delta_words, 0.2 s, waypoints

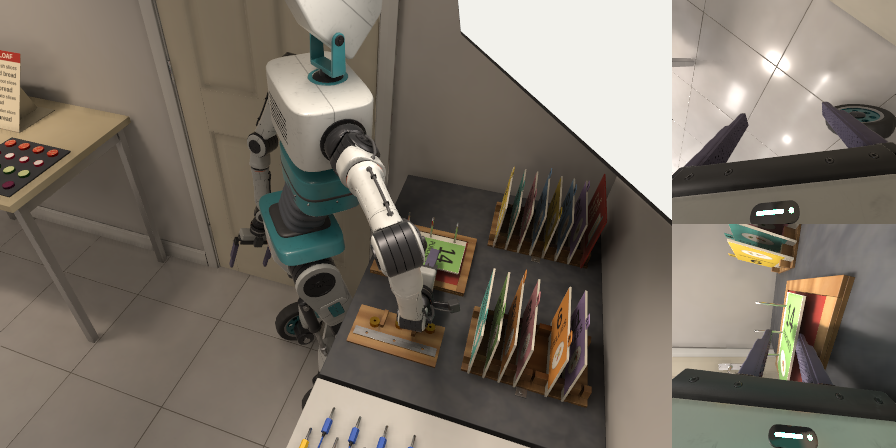R 248 992 954, 33 24 91, -9 97 -22, 42. L -376 1468 1411, -32 94 -11, 88 34 34, 128. Base. Camera 1860, -1 67 75, 100 2 0

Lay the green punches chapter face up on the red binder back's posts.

R left 6 up 12 near 17 tipaway 0 close 1 L right 0 B500500500
